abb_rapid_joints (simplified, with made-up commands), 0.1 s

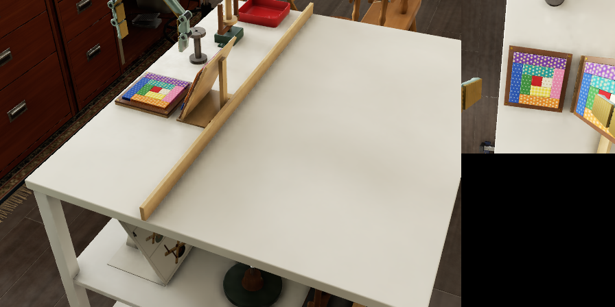R joints 4 60 56 0 64 2, 1057 -74 964, 0 0 -100, -11 -99 0, 176. Torso joints 160. Base. Camera -192 -751 1716, 73 27 -63, 33 -94 -2
MoveAbsJ [4.1,60.4,55.8,0.0,63.6,2.1], v10, fine, tool0;
g_MoveTo 175.6;
Set_torso [160.3];
Set_base [0.0,0.0,0.0];

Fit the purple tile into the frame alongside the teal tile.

Stop;
